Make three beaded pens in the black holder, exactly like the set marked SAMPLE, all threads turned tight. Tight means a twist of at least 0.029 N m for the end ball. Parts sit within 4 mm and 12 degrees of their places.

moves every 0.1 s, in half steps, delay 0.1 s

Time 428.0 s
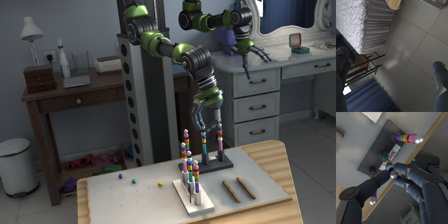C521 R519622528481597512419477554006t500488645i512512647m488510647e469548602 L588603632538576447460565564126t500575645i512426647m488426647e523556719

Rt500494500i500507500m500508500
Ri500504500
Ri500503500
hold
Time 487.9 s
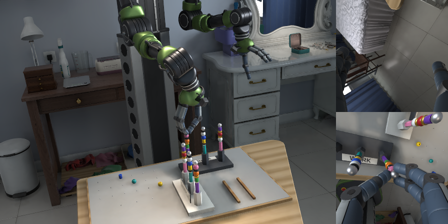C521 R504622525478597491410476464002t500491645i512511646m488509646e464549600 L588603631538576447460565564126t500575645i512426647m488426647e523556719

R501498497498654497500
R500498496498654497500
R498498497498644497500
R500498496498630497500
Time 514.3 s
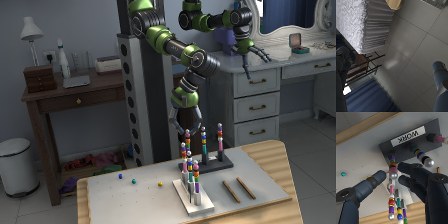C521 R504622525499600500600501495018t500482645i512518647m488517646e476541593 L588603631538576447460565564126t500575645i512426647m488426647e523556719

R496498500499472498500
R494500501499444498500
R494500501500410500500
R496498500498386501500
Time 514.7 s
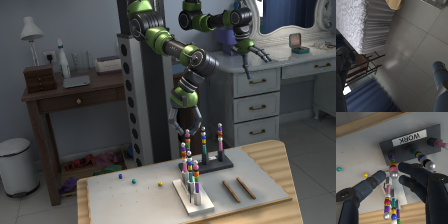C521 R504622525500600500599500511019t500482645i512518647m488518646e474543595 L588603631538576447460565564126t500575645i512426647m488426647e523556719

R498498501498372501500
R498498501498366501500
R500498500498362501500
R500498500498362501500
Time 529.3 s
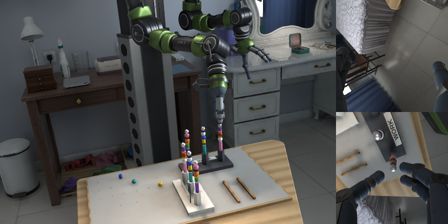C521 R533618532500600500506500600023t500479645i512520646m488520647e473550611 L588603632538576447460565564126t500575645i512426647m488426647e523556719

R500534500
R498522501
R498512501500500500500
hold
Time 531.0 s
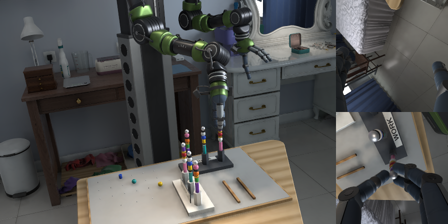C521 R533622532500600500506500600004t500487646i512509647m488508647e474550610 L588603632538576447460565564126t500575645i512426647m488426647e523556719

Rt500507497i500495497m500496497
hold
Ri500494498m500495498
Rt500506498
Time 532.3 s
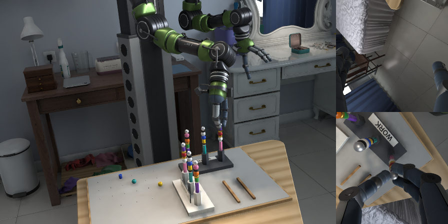C521 R533623533500600500549500587001t500489645i512507646m488507646e481545605 L588603631538576447460565564126t500575645i512426647m488426647e523556719

R498496501499584503500t500504499i500498499m500497499
R498496501499582503500
R498496501501576502500
R498496501500556500500t500505498i500498499m500496498
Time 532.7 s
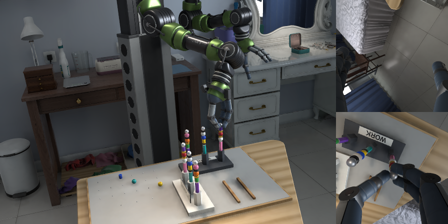C521 R533623533500600500581500558001t500489645i512507646m488508647e488538598 L588603631538576447460565564126t500575645i512426647m488426647e523556719

Rt500504498
hold
hold
hold
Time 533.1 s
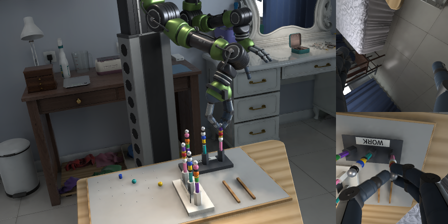C521 R533623533500600500591500542001t500489645i512506646m488508647e490536596 L588603631538576447460565564126t500575645i512426647m488426647e523556720

hold
hold
hold
hold
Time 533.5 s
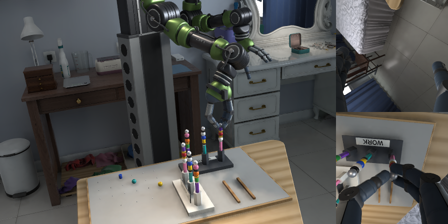C521 R533623533500600500591500542001t500489645i512506646m488508646e490536596 L588603631538576447460565564126t500575645i512426647m488426647e523556720

R501496502
hold
hold
hold
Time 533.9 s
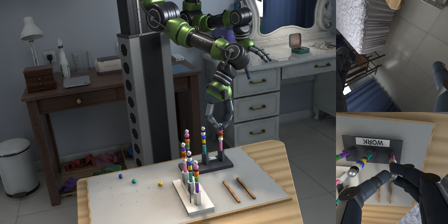C521 R533623533500600500591500542001t500489645i512506646m488508646e490536596 L588603631538576447460565564126t500575645i512426647m488426647e523556720

R501496502500506500500
R502496503500512500500
R502496503500518500500t500505498i500498499m500495498
R500496504500522500500t500506498
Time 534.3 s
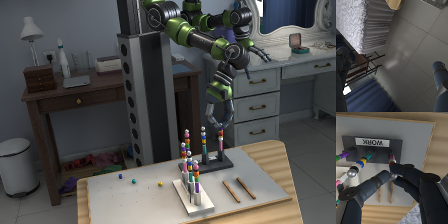C521 R533622533500600500592500539001t500488645i512506646m488508646e491534595 L588603631538576447460565564126t500575645i512426647m488426647e523556720

R500496504500524500500i500497499
R500496504500522500500m500495498
R499496503500516500500
R499496503
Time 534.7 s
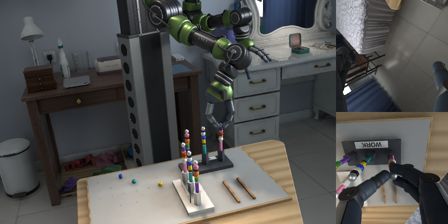C521 R533623533500600500596500528001t500488645i512505646m488508646e493532593 L588603631538576447460565564126t500575645i512426647m488426647e523556720

hold
hold
hold
R494498501500502500500i500499499
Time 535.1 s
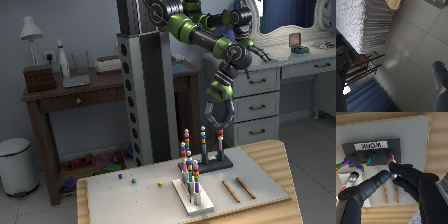C521 R533622533500600500597500525001t500488645i512505646m488507646e494531592 L588603631538576447460565564126t500575645i512426647m488426647e523556720

R487498498500504500500t500503498i500503500m500499499
R486500499500506500500t500496500i500510501m500507500
R488500500500506500500t500491500i500514501m500512500
Rt500490501i500514501m500511500
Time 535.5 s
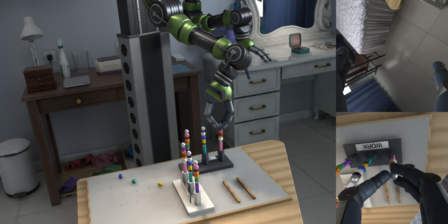C521 R532623532500600500597500523006t500487645i512509646m488511646e493532592 L588603632538576447460565564126t500575645i512426647m488426647e523556720

Rm500508500
Rt500497500i500504500m500503500
Ri500501500
hold
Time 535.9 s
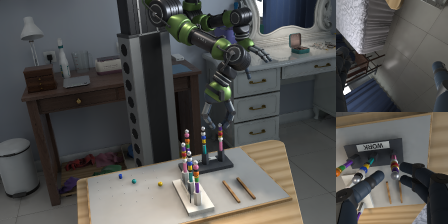C521 R532623532499600500598500522025t500479645i512520647m488520646e493531592 L588603632538576447460565564126t500575645i512426647m488426647e523556720

hold
hold
R497498502
hold
R494498501
hold
R497498502
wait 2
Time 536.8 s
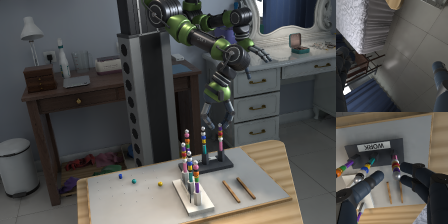C521 R531623532499600500598500522025t500479645i512520647m488520646e492532592 L588603632538576447460565564126t500575645i512426647m488426647e523556720

Rt500503500i500497500m500497500
Rt500507498i500494499m500495499
Rt500502500i500497500m500498500
Rt500508497i500493498m500494498
R498498501500496500500t500498501i500501500m500501500
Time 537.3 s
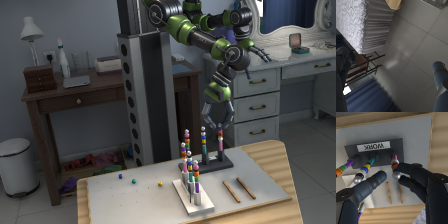C521 R531623532499600500598500522017t500483644i512516646m488517646e492532592 L588603632538576447460565564126t500575645i512426647m488426647e523556720

R501496502500474500500m500501501
R501496502500444500500t500496502i500503501
R504496502499410498500
R501498502499384498500
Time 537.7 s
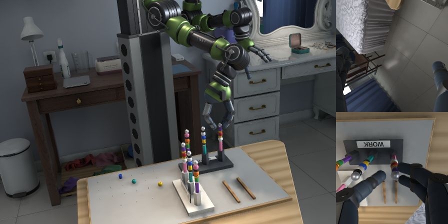C521 R532623532500600501590500543019t500481645i512517646m488517647e489536596 L588603631538576447460565564126t500575645i512426647m488426647e523556720

R498498501500368500500
R498498501498360501500
R498496501498356501500
R500498500497358499500
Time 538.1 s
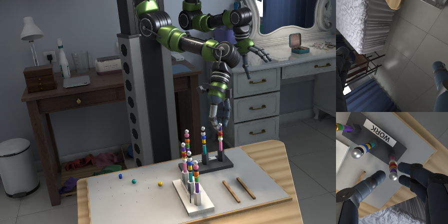C521 R532623532500600501548499588019t500481646i512517646m488517647e482544604 L588603632538576447460565564126t500575645i512426647m488426647e523556720

R499496498496370498500
R499496498496390498500
R499496498496426498500
hold
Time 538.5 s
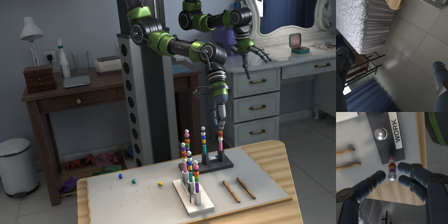C521 R532622532499600501479499598019t500481646i512517646m488517647e471551611 L588603632538576447460565564126t500575645i512426647m488426647e523556719

hold
hold
hold
hold
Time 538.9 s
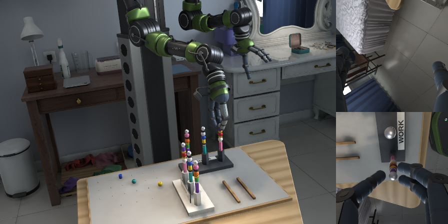C521 R533622532500600500472500596019t500481646i512517646m488517647e470551612 L588603631538576447460565564126t500575645i512426647m488426647e523556719

Rt500504500i500496500m500495500
Rt500505500
Rt500505500i500495500m500495500
Rt500505500i500495500m500494500
Rt500505500i500495500m500495500
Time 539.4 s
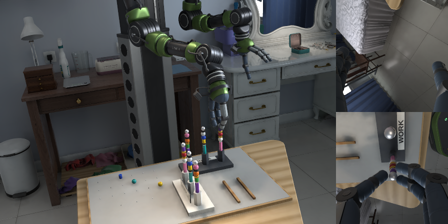C521 R532622532500600500472500596010t500486646i512513647m488513647e470551612 L588603632538576447460565564126t500575645i512426647m488426647e523556719

Rt500505500i500495500m500494500
Rt500500499i500495500m500500499
Rt500499499i500495500m500500499
Rt500504498i500499499m500495498
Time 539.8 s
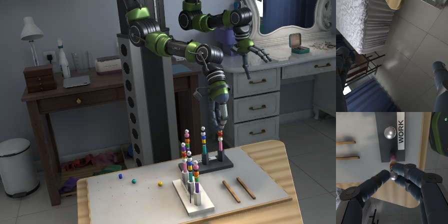C521 R533622532500600500472500596004t500488646i512508647m488511647e470551612 L588603632538576447460565564126t500575645i512426647m488426647e523556719

Rt500508498i500498499m500492498
Rm500493498
R499498505i500498499
R497498511502502499500
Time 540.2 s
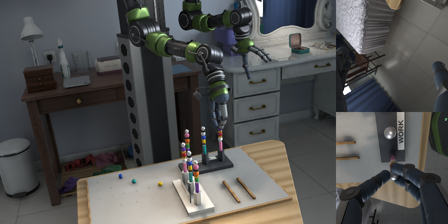C521 R533622532500600500472500596002t500490645i512507646m488510647e470551612 L588603631538576447460565564126t500575645i512426647m488426647e523556719

R498498513502520499500
R499498510500544500500
R501498506500564500500
R502500503500576500500
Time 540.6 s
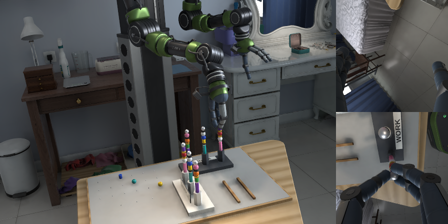C521 R532622533500600501484499599001t500490646i512506646m488510647e471551612 L588603631538576447460565564126t500575645i512426647m488426647e523556719

R501498502500582500500t500507497m500493497
R502498503500586500500i500499499
R503496501498586501500m500494498
R502498499498586501500
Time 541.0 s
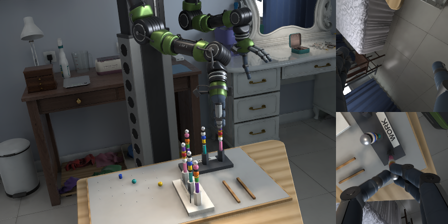C521 R533623534501600501526499597000t500490645i512504645m488510647e477548608 L588603631538576447460565564126t500575645i512426647m488426647e523556719

R502496499499586503500t500507497m500492497
R502496499499586503500
R500496500501582502500
R500496500500576500500
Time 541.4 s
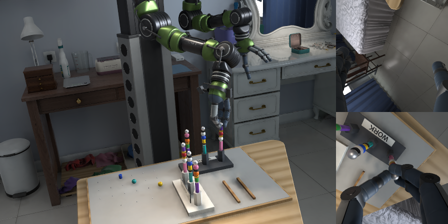C521 R533623533500600500566500575000t500491645i512504644m488510647e484542602 L588603631538576447460565564126t500575645i512426647m488426647e523556719

R500496500500556500500
hold
hold
Rt500505498m500492497
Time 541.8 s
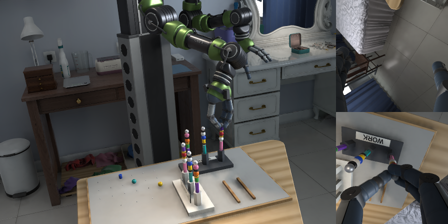C521 R533623533501600500584500554000t500491645i512502644m488510647e488539599 L588603631538576447460565564126t500575645i512426647m488426647e523556720

Rt500506498i500501501
hold
hold
R498496504500512500500t500504498i500503501m500493497
R498496504500524500500
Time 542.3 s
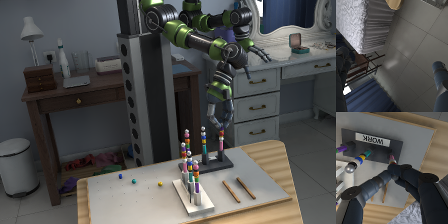C521 R533623533500600500585500552000t500491645i512502644m488510648e489538598 L588603632538576447460565564126t500575645i512426647m488426647e523556720

R497496502500532500500
R498496501500536500500
R498498501501534502500
R499496503500530500500t500505498i500503501m500491497
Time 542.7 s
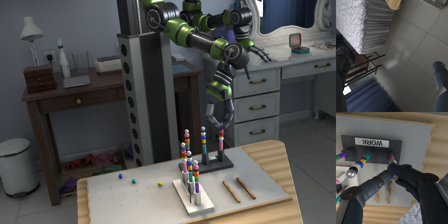C521 R533623533500600500592500538000t500492645i512502644m488511648e491535595 L588603631538576447460565564126t500575645i512426647m488426647e523556720

R498496504500522500500t500506498i500502501
Rt500505498i500503501
Ri500502501
R498498501t500506498
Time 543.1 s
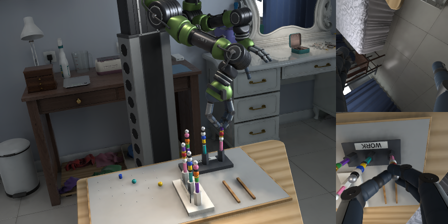C521 R533622533500600500596500528000t500492645i512502644m488511648e492533593 L588603631538576447460565564126t500575645i512426647m488426647e523556720

Rt500505498m500492497
Rt500506498
Rm500491497
hold
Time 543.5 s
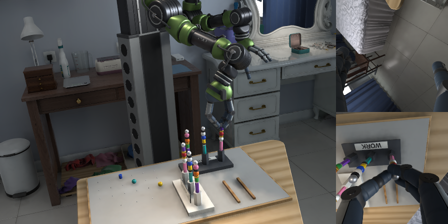C521 R533622533500600500596500527000t500492645i512502644m488511648e492532593 L588603632538576447460565564126t500575645i512426647m488426647e523556720

hold
hold
hold
Rt500505498m500493497
Rt500504498i500502501
Ri500503501m500494497
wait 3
R493498500500510500500m500494498
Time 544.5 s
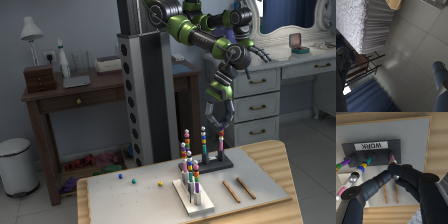C521 R533623533500600500596500527000t500492645i512502644m488511648e492532593 L588603631538576447460565564126t500575645i512426647m488426647e523556719

R489500497500518500500t500501499i500501500m500498499
R488500495500524500500t500499500m500501500
R491500496500522500500t500498500i500502500m500502500
R493500500500516500500t500497500i500504501m500503500
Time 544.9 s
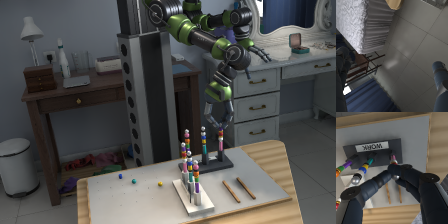C521 R532623532500600500598500519000t500490645i512502643m488512648e493530591 L588603632538576447460565564126t500575645i512426647m488426647e523556720

Rt500496500i500506501m500504500
Rt500490500i500515502m500509499
Ri500519503m500508498
Ri500520503m500507498
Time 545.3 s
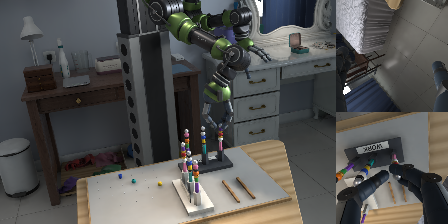C521 R531623532500600500599500514013t500484645i512509644m488519647e494530590 L588603632538576447460565564126t500575645i512426647m488426647e523556720

Ri500511502m500502499
Ri500502501m500499500
Ri500497501
hold
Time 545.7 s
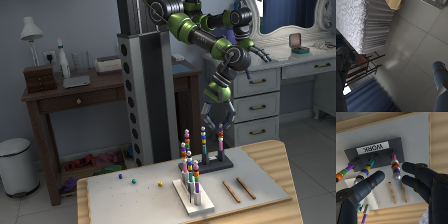C521 R531623532500600500599500514025t500480645i512523646m488522646e494530590 L588603632538576447460565564126t500575645i512426647m488426647e523556720

Rm500499500
R499498503500496500500t500499501
R501496502500476500500
R504496502500450500500
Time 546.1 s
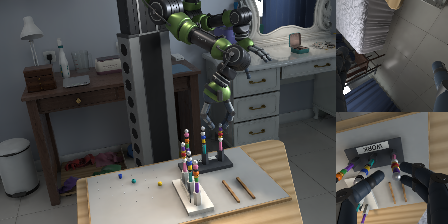C521 R531623532500600500599500515024t500479645i512520647m488521646e493530590 L588603632538576447460565564126t500575645i512426647m488426647e523556720

R502496503500430500500
R499496503500424500500
R498496501500442500500
hold
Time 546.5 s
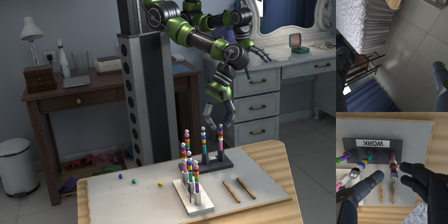C521 R532623532500600501588499547025t500479646i512520647m488521646e488538597 L588603632538576447460565564126t500575645i512426647m488426647e523556720

R498498501
hold
hold
hold
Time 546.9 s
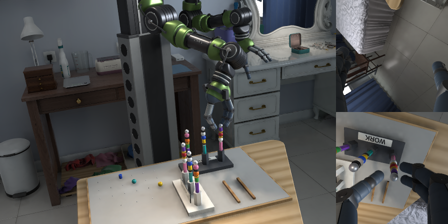C521 R532622532500600501583500555025t500479646i512520647m488521646e488539598 L588603631538576447460565564126t500575645i512426647m488426647e523556719

Rt500505500i500495500m500497501
Rt500506500i500494500m500496501
Rt500506499m500496500
Rt500506500i500494500m500494500
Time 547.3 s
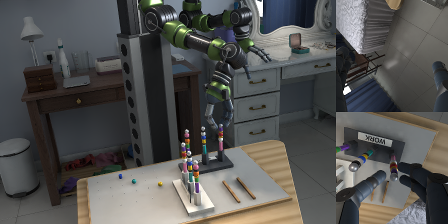C521 R532622532500600501583500555015t500484646i512515647m488518647e487539598 L588603632538576447460565564126t500575645i512426647m488426647e523556720

Rt500506500i500494500m500494500
Rt500505500i500494500m500495500
Rt500506500i500494500m500494500
Rt500501499i500494499m500499499
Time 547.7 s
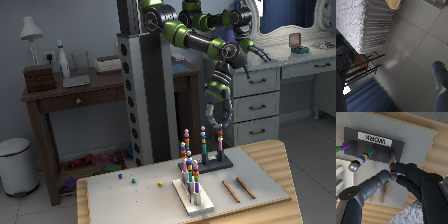C521 R532622532500600501583500555005t500489646i512509647m488513647e488539598 L588603631538576447460565564126t500575645i512426647m488426647e523556719

Rt500503499i500498499m500496499
Rt500504497i500498498m500495497
Rt500505498m500495498
Rt500505498i500499499m500494498
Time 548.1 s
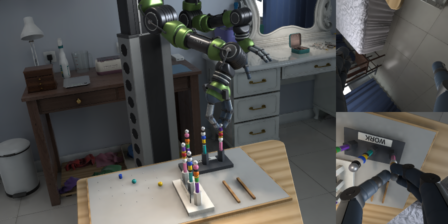C521 R532622532500600501583500555002t500490645i512505645m488513647e487539598 L588603632538576447460565564126t500575645i512426647m488426647e523556719

hold
R498498501499508498500
R498498501500516500500
R498498501500524500500
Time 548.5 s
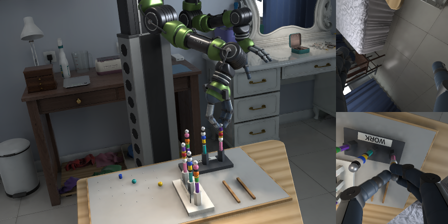C521 R532623532500600501584499554001t500491645i512505645m488513647e488539598 L588603632538576447460565564126t500575645i512426647m488426647e523556719

R498498501500526500500
R498498501500520500500
hold
R497498502500506500500
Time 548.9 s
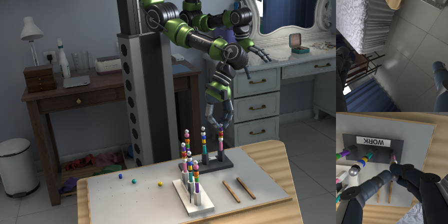C521 R532623532500600501590500543001t500491645i512505645m488513647e490536596 L588603631538576447460565564126t500575645i512426647m488426647e523556719

hold
hold
hold
R497498502500510500500t500502500m500497499
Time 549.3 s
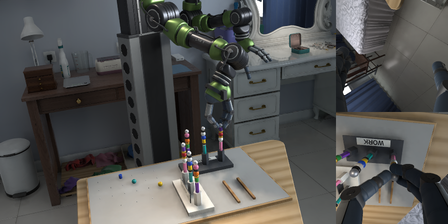C521 R532623532500600501591500542001t500491645i512505645m488513647e490536596 L588603632538576447460565564126t500575645i512426647m488426647e523556720

R497500502500518500500t500499500m500499500
R496500500500524500500t500498500i500502500m500502500
R496500500500522500500t500497500i500503500m500503500
R494500501500516500500t500496500i500505501m500504500
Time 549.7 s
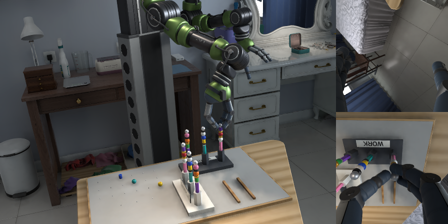C521 R532623532500600501594499534003t500489645i512505645m488514647e491535594 L588603632538576447460565564126t500575645i512426647m488426647e523556720

Rt500492500i500511501m500507500
Rt500492500i500512501m500507499
Rm500503499
Rt500497500
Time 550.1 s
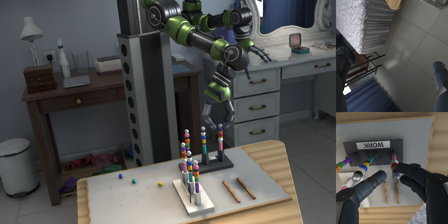C521 R531623532500600501596500529020t500481645i512516646m488521647e491534593 L588603631538576447460565564126t500575645i512426647m488426647e523556719

Rt500498500m500499500
hold
Ri500501500
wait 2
R498498501500496500500
R501496502500478500500
R504496502500454500500
